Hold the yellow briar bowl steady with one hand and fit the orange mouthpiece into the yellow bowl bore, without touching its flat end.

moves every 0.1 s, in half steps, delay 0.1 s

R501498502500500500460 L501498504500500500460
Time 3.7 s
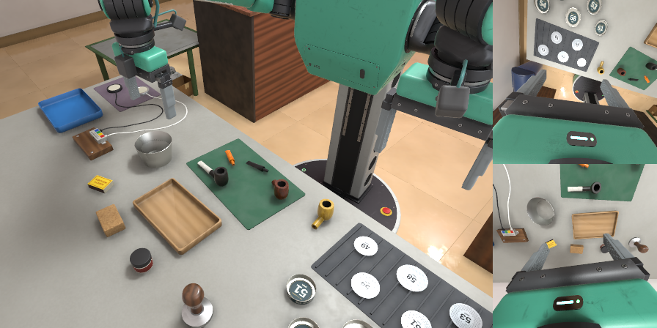C542 R446601411500600500576500435110e438559503 L559586344499600500424499565110e646544375

R504502507499506498460 L499502509498496501460
R511508515498516494460 L494510514498492501460
R517516522498524492460 L490516522496488499479
R520520525499530490469 L488522529494486500500
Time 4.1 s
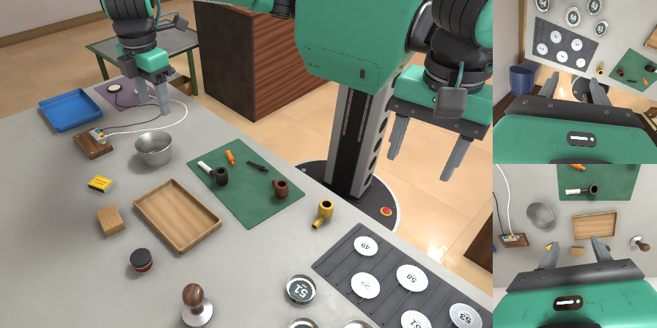C542 R448602412502600499571498430054e438560504 L558587346499600499421499562059e646544375

R523522526498534488500 L485524532494484502500
R523520528496536489500 L485526534494482502500
R525522528496536489500 L484528536494480500500
R525522528498536486500 L484530536492480500500
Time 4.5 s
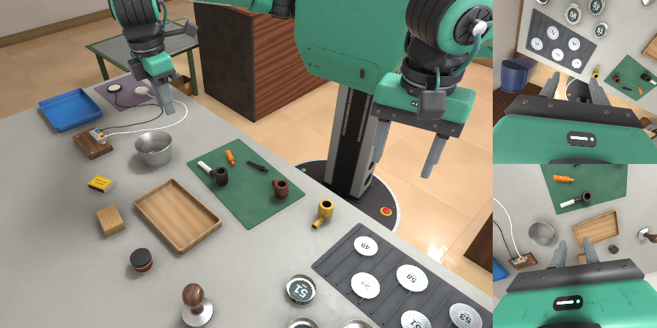C542 R453607417509599496552492415033e434563510 L555593352499600495414502552060e646544375

R525522528498536486500 L484532536492480502500e487492500
R525522528498536488500 L485532538494478502500
R525522528498536488500 L485532538494478500500
R523522526498536488500 L485532538494480500500
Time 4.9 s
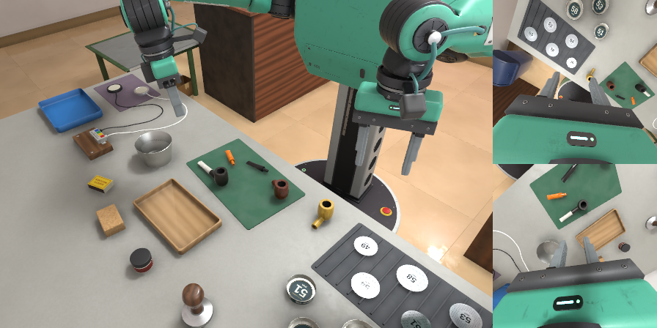C542 R458612423516598491527487405033e431566518 L552600359499599490407503537060e644543375

R525522526496536487500e490510537 L484532536492480502500
R525522526496536487500e491510538 L484532536492478502500
R525520528498536488500 L485530538492478502500
R523522526498536488500 L485530538494480500500
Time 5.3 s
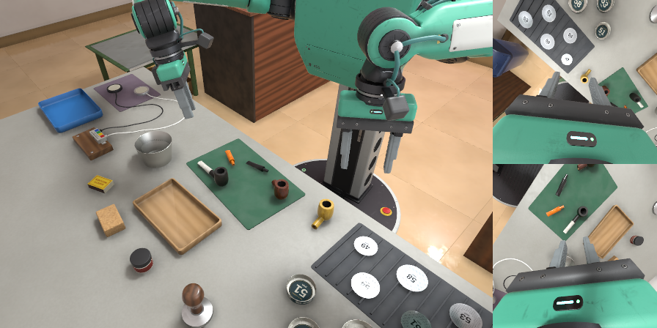C542 R463617427522596483500483401033e429568526 L548607367501599484403504522060e640542374

R523522526498536488500 L485532538494480500500e462486499
R523522526496536489500 L484532536492478500500e458486500
R525522526496534489500 L484530536492478502500e458488500
R525522526498534486500 L485532538494480502500e456492501
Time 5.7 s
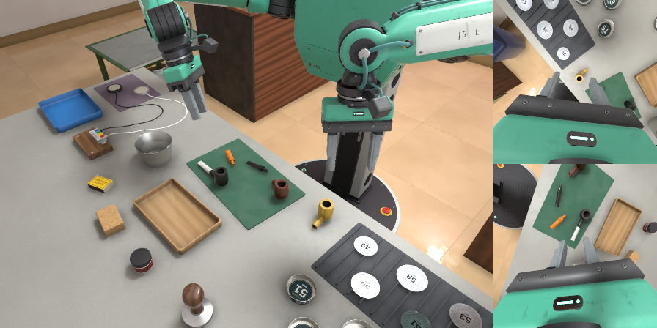C542 R467622433524594475473482405033e428571534 L544614374503598479400505507060e633539375

R525522526498536486500 L486530536492480502500
R522522524498536488500 L487532538492480500500
R522520524496536489500 L487530538492478500500
R522520524496536489500 L485532538494478502500
